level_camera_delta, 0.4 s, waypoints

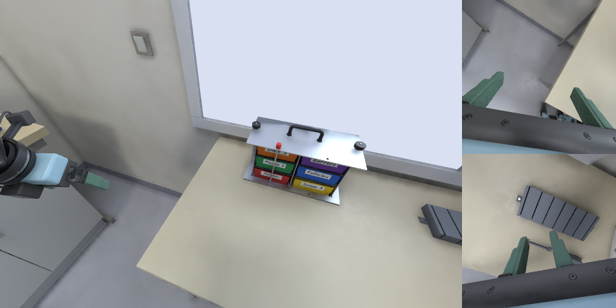R 724 344 257, -2 100 0, 96 2 27, 34. L -340 328 245, 2 92 39, 100 -1 -4, 110. Base. Head 0 44. Camera 595, 0 69 72, 100 0 0

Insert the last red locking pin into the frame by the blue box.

R515500497500500499500 L494500497499497501500 B500500500 E499500
